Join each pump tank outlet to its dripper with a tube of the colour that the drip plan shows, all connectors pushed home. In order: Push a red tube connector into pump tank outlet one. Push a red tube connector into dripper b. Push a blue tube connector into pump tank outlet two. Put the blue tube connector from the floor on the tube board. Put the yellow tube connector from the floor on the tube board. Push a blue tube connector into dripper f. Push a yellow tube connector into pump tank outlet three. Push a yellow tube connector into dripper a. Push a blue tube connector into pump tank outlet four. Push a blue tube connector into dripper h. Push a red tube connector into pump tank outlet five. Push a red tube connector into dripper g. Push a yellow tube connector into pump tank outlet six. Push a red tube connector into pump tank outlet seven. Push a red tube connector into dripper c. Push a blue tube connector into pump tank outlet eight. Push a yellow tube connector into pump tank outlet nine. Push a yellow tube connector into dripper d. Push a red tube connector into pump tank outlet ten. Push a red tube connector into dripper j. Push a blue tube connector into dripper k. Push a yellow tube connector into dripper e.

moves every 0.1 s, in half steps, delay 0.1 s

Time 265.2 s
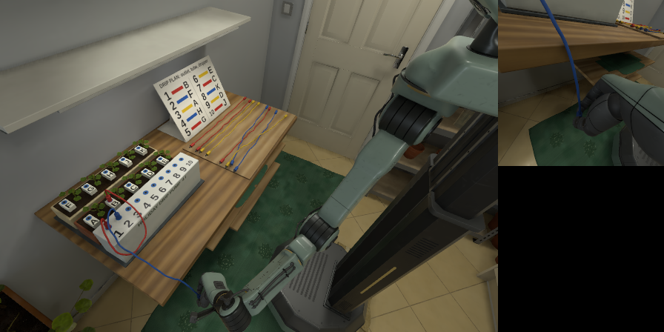C546 R477733314463592491484504599000t520543648i522570649m508552578r487550569e572670346

R508400498501488504500
R507394496499488504500m500501498r500502499
R507394496499488504500
R505394497501488504500
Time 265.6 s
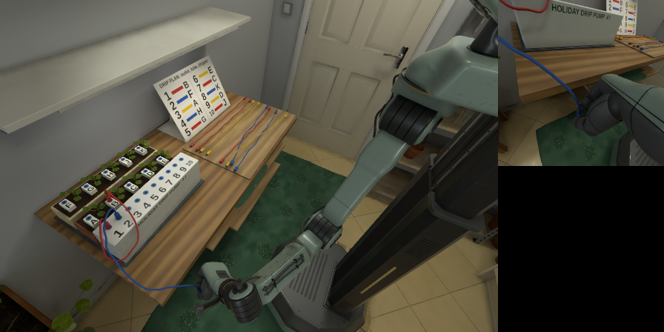C546 R479711314461591487475504597000t519543648i522570649m508554576r487552568e576673349

R501392496501488506500
R493392497501488504500
R485394499501488504500
R477394499499490504500
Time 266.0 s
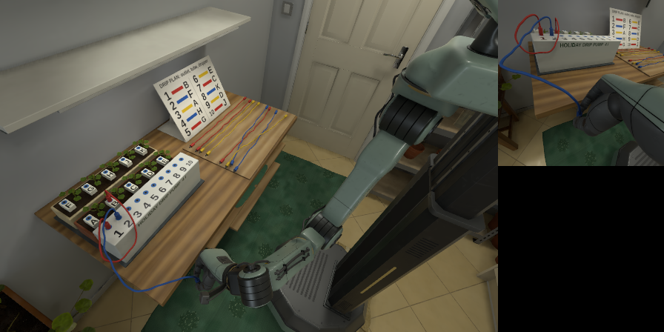C546 R477687313459590483466502594000t519543648i522570649m508554575r487552568e574671347

R469396500499490504500
R464398502501490504500
R462400502500492502500
R459402500498492502500t503512496
